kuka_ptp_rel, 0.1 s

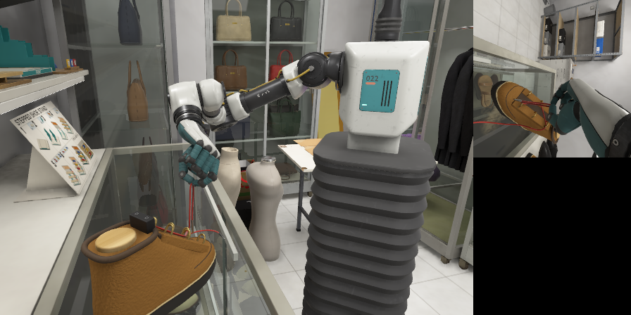R joints 10 63 121 82 -62 -71, 489 -332 187, 65 -10 -75, 10 99 -4, 0, tips 18 45 106, 19 58 108, 6 44 66, -10 42 59, -22 41 54. Torso joints 407. Base. Camera 998 20 446, -86 -41 -31, -43 90 0

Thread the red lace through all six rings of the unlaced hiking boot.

PTP_REL {A1 3.34, A2 -3.30, A3 0.64, A4 -2.20, A5 -4.03, A6 2.64}
SET_thumb({thumb_x 0.2, thumb_y 1.0, thumb_z -1.0})
SET_index({index_x 0.2, index_y -1.2, index_z -1.0})
SET_little({little_x 0.7, little_y 0.0, little_z -1.0})
